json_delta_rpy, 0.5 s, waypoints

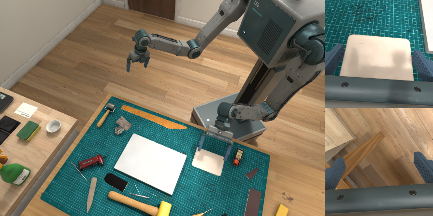R 710 -261 60, 26 -2 -97, -95 -20 -25, 110. L 548 379 58, 56 60 -57, 73 -69 0, 110. Camera 871 569 923, -20 -49 -85, -93 37 0

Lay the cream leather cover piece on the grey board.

{"right": {"position": {"x": 0.2, "y": -1.0, "z": -0.2}}, "left": {"position": {"x": 14.5, "y": 14.8, "z": -54.0}, "rotation": {"roll": 0.0, "pitch": 0.0, "yaw": -0.1}}}
